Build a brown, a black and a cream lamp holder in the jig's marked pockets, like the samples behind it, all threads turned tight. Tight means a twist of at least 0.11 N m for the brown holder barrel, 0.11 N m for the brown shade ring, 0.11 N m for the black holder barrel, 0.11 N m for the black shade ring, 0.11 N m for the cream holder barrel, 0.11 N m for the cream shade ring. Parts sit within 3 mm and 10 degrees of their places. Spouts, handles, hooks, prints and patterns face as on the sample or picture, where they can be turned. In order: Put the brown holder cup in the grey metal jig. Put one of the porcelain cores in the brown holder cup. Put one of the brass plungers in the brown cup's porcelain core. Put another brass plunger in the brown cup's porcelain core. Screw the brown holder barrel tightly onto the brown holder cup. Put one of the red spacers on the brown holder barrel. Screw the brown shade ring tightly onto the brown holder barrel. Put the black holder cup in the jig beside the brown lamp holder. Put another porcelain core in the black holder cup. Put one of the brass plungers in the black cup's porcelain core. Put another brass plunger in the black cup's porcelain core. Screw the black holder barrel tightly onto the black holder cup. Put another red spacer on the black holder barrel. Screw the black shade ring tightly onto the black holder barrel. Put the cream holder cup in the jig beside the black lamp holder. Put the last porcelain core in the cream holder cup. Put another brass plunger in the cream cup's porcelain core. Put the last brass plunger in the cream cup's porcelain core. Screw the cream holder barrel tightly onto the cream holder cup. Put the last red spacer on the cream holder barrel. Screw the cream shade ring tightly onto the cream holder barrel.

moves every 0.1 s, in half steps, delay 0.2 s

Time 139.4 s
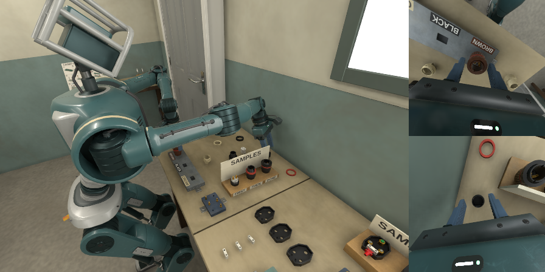C532 R562634435528594480442500418052e508565384 L456631449501600499427501569052e433561520

L500500500500438500500
hold
L500500500500498500500
L501500498500500500486
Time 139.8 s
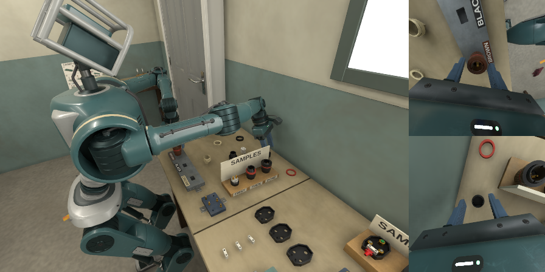C532 R562634435528594480442500418052e508564384 L456631449501600499400501509052e433563520

hold
L500500500
hold
L500500500500508500500
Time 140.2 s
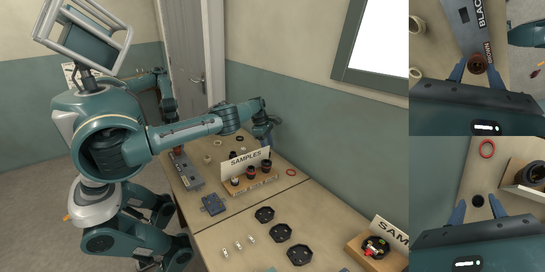C532 R562634435528594480442500418052e508564384 L456631449501600499400501507044e433563520

L500500500500546500500
L500500500500586500500e502488497
L500500500500602500500
L500500500501606498500e502490497
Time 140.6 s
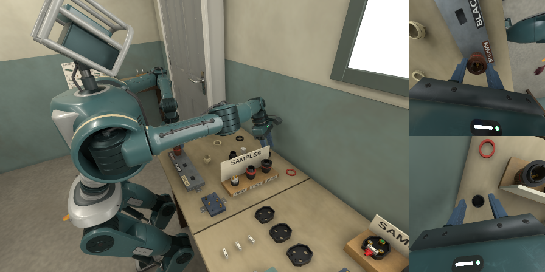C532 R562634435528594480442500418052e508564384 L456631449501600499403501522042e433563520

L500502500501606498500
L500502500500606500500e502490497
L502502501500606500500
L502502501501606498500e502490497
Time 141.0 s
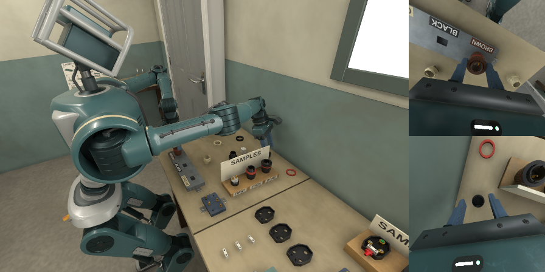C532 R562634435528594480442500418052e508564384 L456631449501600499448502585042e434560520

L501502503501606498500
L501502503501606498500
L502502501503606499500e505490496
L502502501503608499500
